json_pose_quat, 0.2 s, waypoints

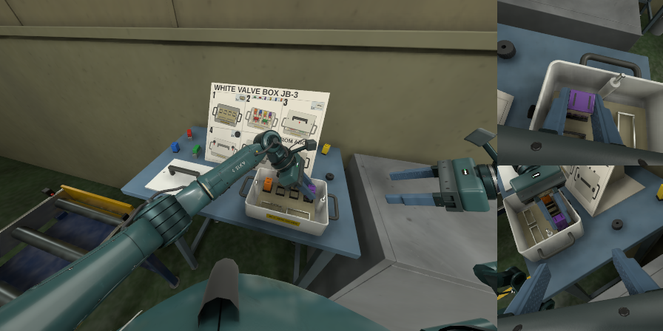R 332 -387 144, 54 54 -64, 71 -70 1, 79. L 417 -240 48, -30 -65 -70, -91 42 0, 27. Base. Head -7 41. Camera 113 -10 442, 75 -9 -66, -12 -99 0
{"right": {"position": [0.332, -0.387, 0.144], "rotation": [0.160, -0.835, -0.350, -0.392], "gripper": 0.079}, "left": {"position": [0.417, -0.240, 0.048], "rotation": [0.329, 0.495, -0.776, 0.209], "gripper": 0.027}, "base": [0.000, 0.000, 0.000], "head": [-0.121, 0.720]}

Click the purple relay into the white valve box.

{"left": {"position": [0.417, -0.240, 0.039], "gripper": 0.017}, "head": [-0.123, 0.720]}
